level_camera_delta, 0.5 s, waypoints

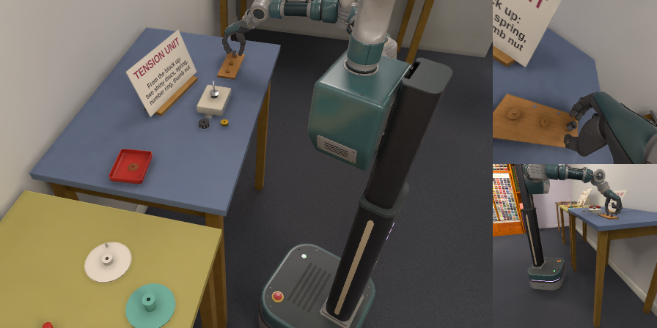R -34 881 1466, 0 100 -1, -87 1 50, 34, tips 15 22 124, 24 71 125, 7 72 126, -10 40 66, -21 39 60. Base. Camera 1798, 1 72 69, 100 -1 0

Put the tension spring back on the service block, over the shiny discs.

R500500500500500500483t500507500i500491500m500489500r499500501l500500500 B500500500
